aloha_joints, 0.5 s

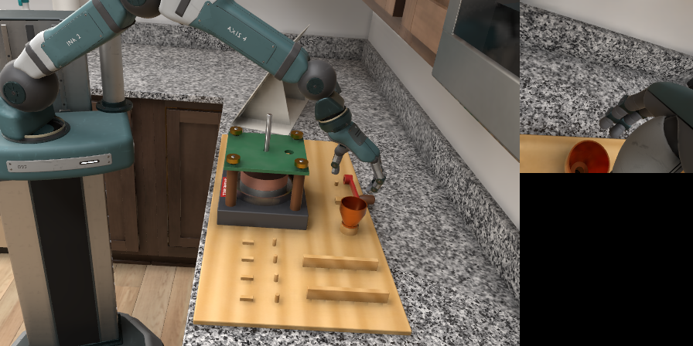R joints -63 44 73 30 26, 359 636 1059, -25 10 -96, 74 66 -13, 67, tips 15 6 125, 24 88 126, 6 88 126. Torso joints 700. Base. Camera 1142 134 1556, -82 30 -49, 31 95 8
[-1.091, 0.776, 1.269, 0.531, 0.462, 0.70, 0.015, 0.006, 0.125, 0.024, 0.088, 0.126, 0.006, 0.088, 0.126, 0.700, 0.000, 0.000, 0.000]

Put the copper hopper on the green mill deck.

[-1.090, 0.802, 1.294, 0.475, 0.463, 0.71, 0.015, 0.006, 0.125, 0.024, 0.088, 0.126, 0.006, 0.088, 0.126, 0.700, 0.000, 0.000, 0.000]
